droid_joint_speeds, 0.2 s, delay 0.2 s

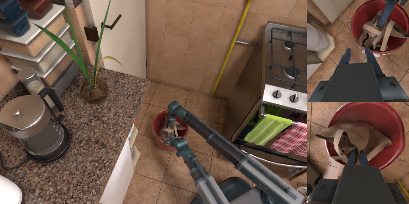R joints -17 190 182 0 -90 -46, 786 61 319, -1 0 -100, 89 -45 0, 11. L joints -1 42 42 0 -55 -1, 671 161 362, 57 -1 -82, -2 -100 0, 40. Torso joints 69. Camera 143 570 1717, 52 -28 -81, -46 -89 2

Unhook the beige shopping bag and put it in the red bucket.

[0.01, 0.003, 0.002, 0.00, 0.00, -0.01, 1.00, 0.00, 0.000, 0.000, 0.00, 0.00, 0.00, 0.50, 0.000]
